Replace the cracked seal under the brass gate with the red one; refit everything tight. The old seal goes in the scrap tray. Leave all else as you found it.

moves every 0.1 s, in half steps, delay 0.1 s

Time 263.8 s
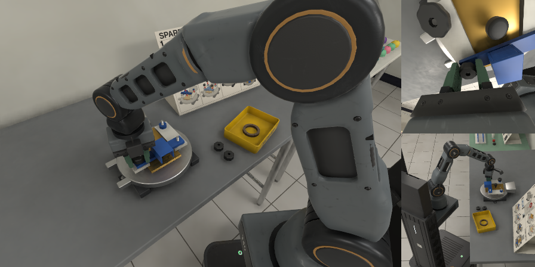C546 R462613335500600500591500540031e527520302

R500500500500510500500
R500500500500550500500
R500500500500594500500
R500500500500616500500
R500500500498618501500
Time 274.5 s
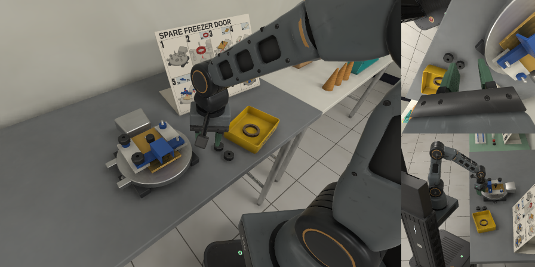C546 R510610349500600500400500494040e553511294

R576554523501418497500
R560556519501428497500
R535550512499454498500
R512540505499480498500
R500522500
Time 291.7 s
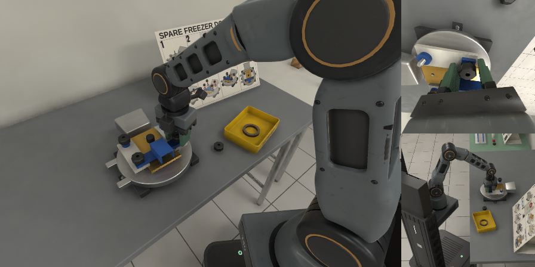C546 R486613354500600500591500459039e538516306

R500500500500428500461
R500500500500460500500
hold
hold
hold
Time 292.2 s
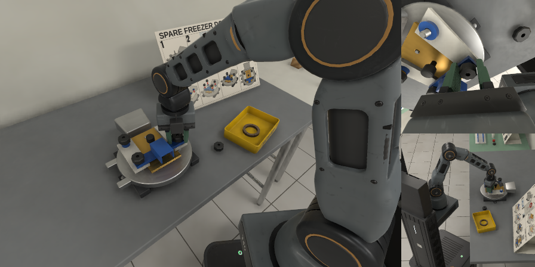C546 R486613354500600499599500513032e538516306

hold
R500500500500508500500
R500500500500550500500
R500500500500594500500
R500500500500616500500
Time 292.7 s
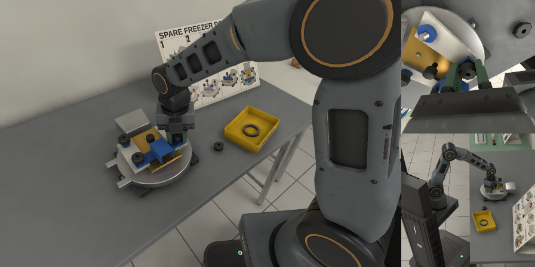C546 R486613354500600500600500498030e538516306

R500500500500620500500
R500500500500620500500
R500500500498620501500
R500500500498618501500
R500500500499620503500
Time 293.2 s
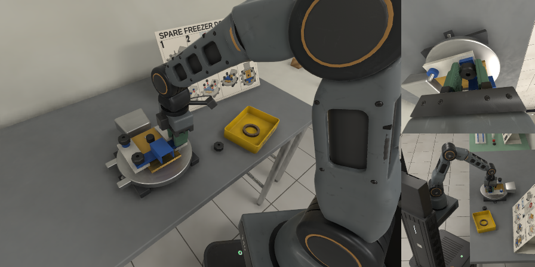C546 R486613354500600500543500410030e538516306

R500500500499620503500
R500500500498622501500
R500500500498620501500
R500500500498620501500
R500500500499620503500
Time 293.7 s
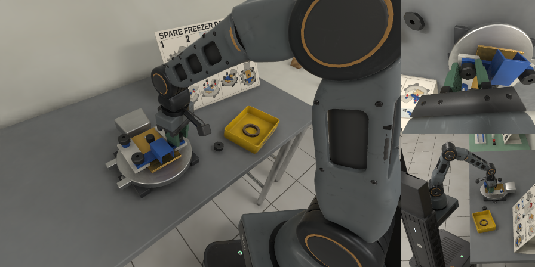C546 R486613354500600500437500422030e538516306

R500500500499622503500
R500500500499620503500
R500500500499620503500
R500500500499618503500
R500500500499620503500
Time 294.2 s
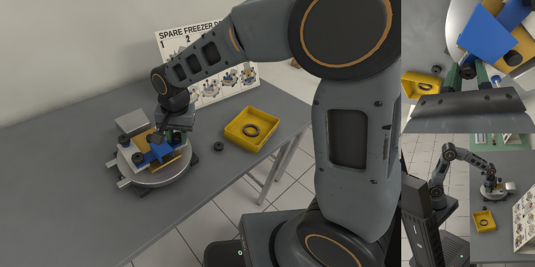C546 R486613354501600500403501523030e538517306

R500500500499620503500
R500500500501620502500
R500500500501620502500
R500500500501612502500
R500500500501570502500
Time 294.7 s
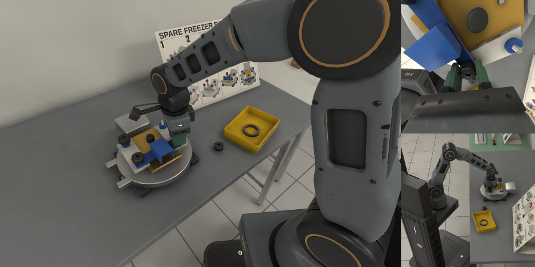C546 R486614354501600499478501598030e537517306

R500500500501524502500
hold
hold
R500500500501500502515
R500500500503500501509
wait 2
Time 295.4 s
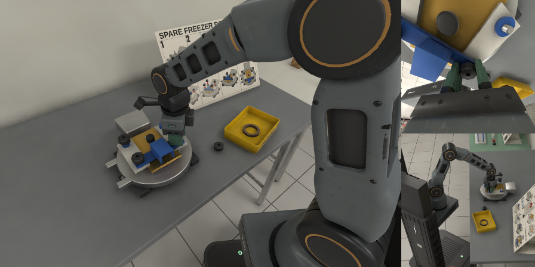C546 R486614354501600499509501600030e538517306

hold
hold
R500500500500492500500
R500500500500450500500
R500500500500406500500
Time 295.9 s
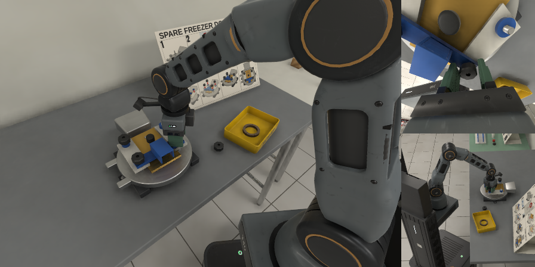C546 R486614354500600500502500600039e538516306

R500498500500386500500
R500498500500382500500
R500500500502380499500
R500500500502380499500
R500500500500380500500
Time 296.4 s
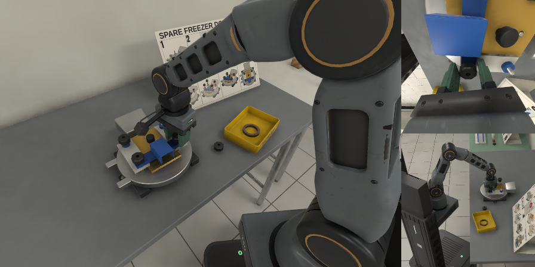C546 R486613354500600500414500550039e538516306

R500500500500380500500
R500500500502382499500
R500500500502380499500
R500500500499380498500
R500500500499380498500
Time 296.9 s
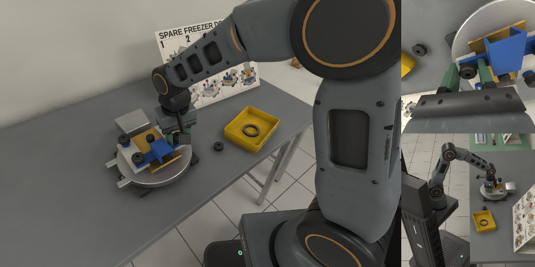C546 R486613354500600500411500454039e538516306

R500500500502382499500
R500500500502380499500
R500500500500380500500
R500500500500380500500
R500500500500380500500
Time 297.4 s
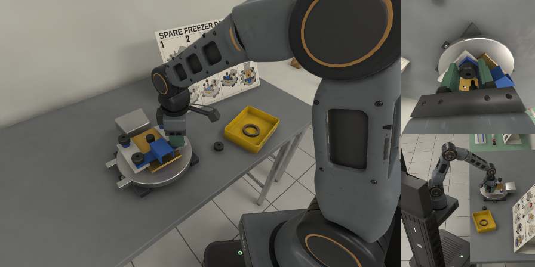C546 R486613354500600500514500401039e538516306

R500500500502382499500
R500500500502380499500
R500500500502384499500
R500500500500404500500
R500500500500428500461
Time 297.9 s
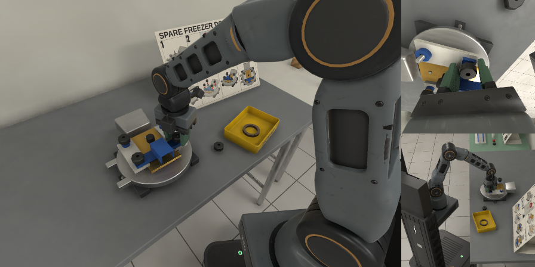C546 R486613354500600500594500466039e538516306

R500500500500460500500
hold
hold
hold
hold
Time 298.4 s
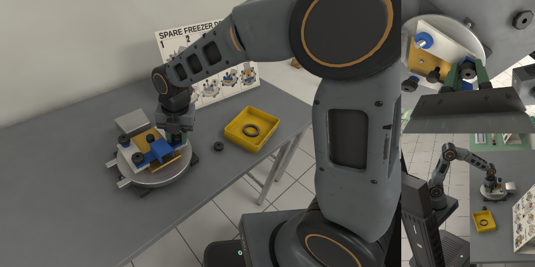C546 R486613354500600500600500491031e538516306

R500500500500508500500
R500500500500550500500
R500500500500594500500
R500500500500616500500
R500500500498620501500
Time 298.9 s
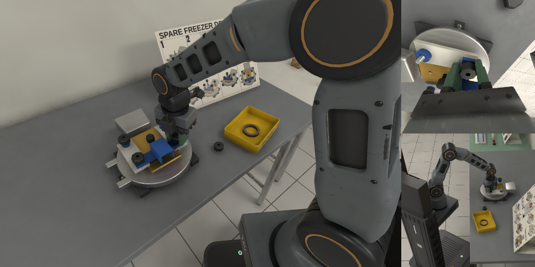C546 R486614354500600500590500456030e538516306

R500500500498620501500
R500500500498620501500
R500500500498620501500
R500500500499620503500
R500500500499620503500
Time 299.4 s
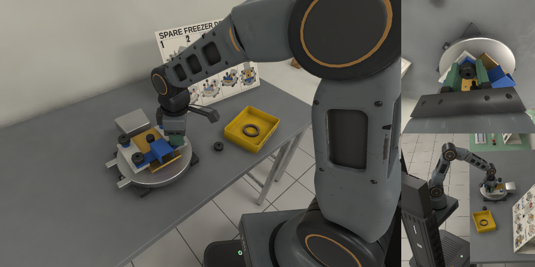C546 R486614354501600500488500401030e538516306

R500500500499620503500
R500500500498620501500
R500500500499620503500
R500500500499620503500
R500500500499620503500
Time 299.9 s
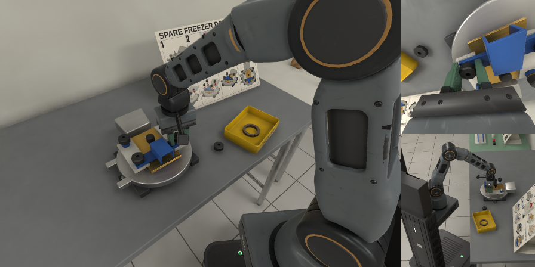C546 R486614354501600500410501457030e538516306

R500500500499620503500
R500500500499620503500
R500500500499620503500
R500500500499620503500
R500500500501620502500
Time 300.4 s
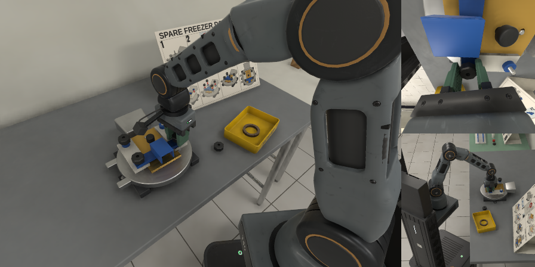C546 R486614354501600500430501571030e537517306

R500500500501620502500
R500500500501620502500
R500500500501612502500
R500500500501574502500
hold
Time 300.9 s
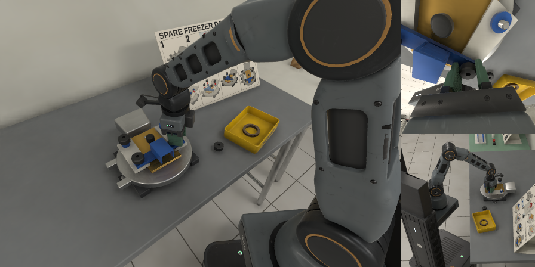C546 R486614354500600499525501597031e538517306

hold
hold
R500500500500504500514
R500500500500504500510
hold
hold
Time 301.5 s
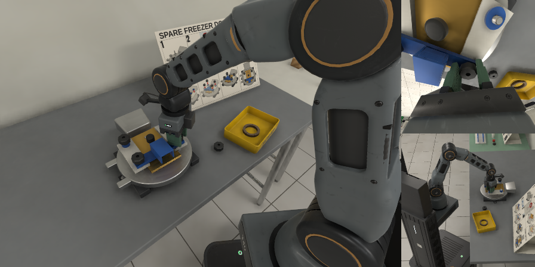C546 R486614354500600500530500595037e538516306

hold
hold
R500486500500496500500
R500464500500486500500
R511454503500462500500
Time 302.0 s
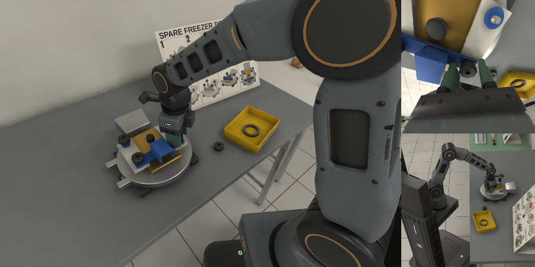C546 R486612354500600500529500596041e538516305

R528458508502426499500
R543476512502404499500
R552498513499396498500
R555514514499394498500
R553522517502392499500
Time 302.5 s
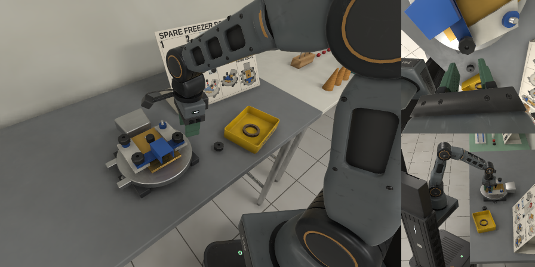C546 R496605357500600499454500589041e545514302

R553528515502394499500
R550532514501394497500
R548536512499394498500
R548536512499394498500
R544538514502394499500
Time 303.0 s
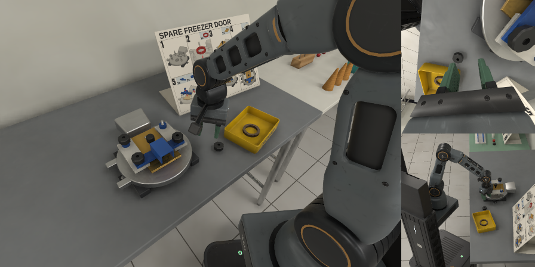C546 R509614361500600499401500511041e547513303

R541542510502396499500
R531542507502412499500
R516536505500440500500
R505524503499470498500
R503510501499488498500
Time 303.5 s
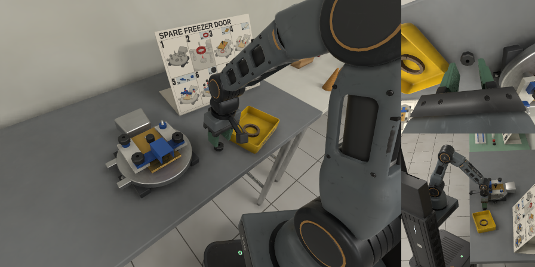C546 R517624363500600499420499439041e547515309

R500502500
hold
hold
hold
R500518500500492500500
R500536500502486499500
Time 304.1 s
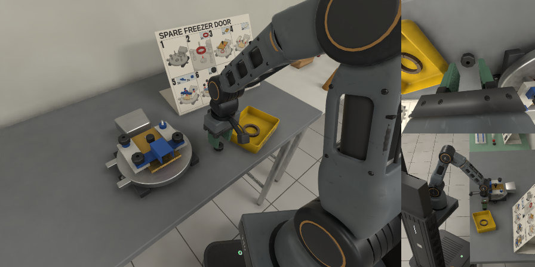C546 R517625363500600499422500437041e547515310

R500540500500490500500
R500534500
R500520500
R500508500
hold
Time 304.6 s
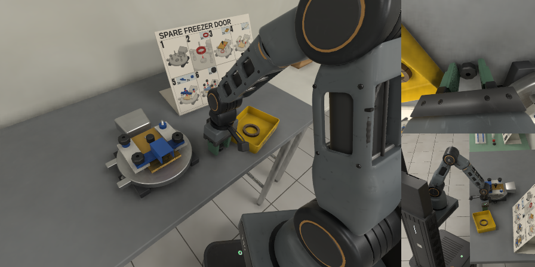C546 R518633363500600499427500432041e544518315

R500500500500500500460
hold
R500498500
hold
hold
hold
